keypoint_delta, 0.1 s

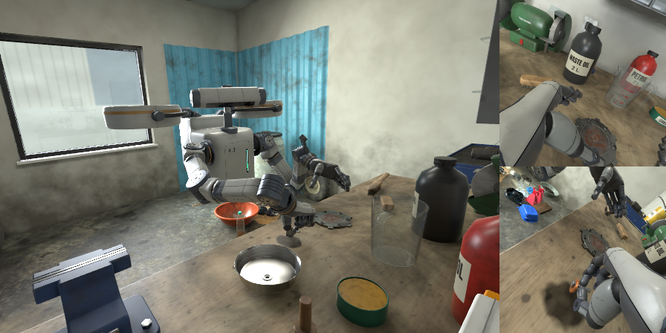R 121 375 673, 11 99 11, 67 -16 73, 0, tips 18 37 106, 19 52 107, 6 45 63, -10 42 56, -22 42 51. L 268 293 858, -19 50 -85, -96 8 26, 96, tips 15 12 123, 21 -106 124, 4 -106 125, -13 -107 122, -28 -104 102. Camera 393, -1 24 97, 100 4 0

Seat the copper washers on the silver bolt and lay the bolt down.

R500507500497502497503500503t500503498i500496498m500500500r500499501l500500500
